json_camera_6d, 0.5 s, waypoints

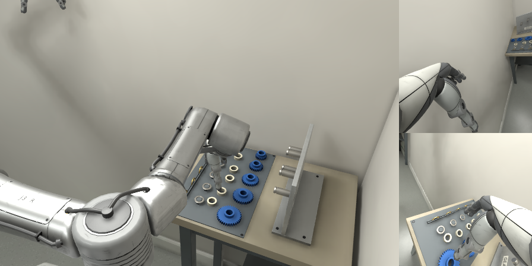R 38 109 930, 0 81 58, -11 -58 81, 95, tips 10 -4 134, 26 107 136, 6 108 135, -11 43 72. L -525 -423 1121, 0 81 58, -87 29 -40, 104, tips 9 10 133, 25 -112 135, 6 -113 135, -11 -113 131. Base. Camera 758, 0 -81 -58
{"right": {"position": [0.038, 0.109, 0.930], "rotation": [-0.994, 0.068, -0.091, -0.114, -0.579, 0.807], "gripper": 0.095, "thumb": [0.010, -0.004, 0.134], "index": [0.026, 0.107, 0.136], "middle": [0.006, 0.108, 0.135], "ring": [-0.011, 0.043, 0.072]}, "left": {"position": [-0.525, -0.423, 1.121], "rotation": [0.495, 0.504, -0.708, -0.869, 0.287, -0.404], "gripper": 0.104, "thumb": [0.009, 0.010, 0.133], "index": [0.025, -0.112, 0.135], "middle": [0.006, -0.113, 0.135], "ring": [-0.011, -0.113, 0.131]}, "base": [0.000, 0.000, 0.000]}

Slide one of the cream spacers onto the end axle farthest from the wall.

{"right": {"position": [0.039, 0.129, 0.944], "rotation": [-0.994, 0.068, -0.091, -0.114, -0.579, 0.808], "gripper": 0.057, "thumb": [0.013, 0.016, 0.134], "index": [0.026, 0.087, 0.135], "middle": [0.006, 0.087, 0.135], "ring": [-0.010, 0.043, 0.072]}, "left": {"position": [-0.525, -0.423, 1.121], "rotation": [0.495, 0.504, -0.707, -0.869, 0.288, -0.403], "gripper": 0.104, "thumb": [0.009, 0.010, 0.133], "index": [0.025, -0.112, 0.135], "middle": [0.006, -0.113, 0.135], "ring": [-0.011, -0.113, 0.131]}, "base": [0.000, 0.000, 0.000]}
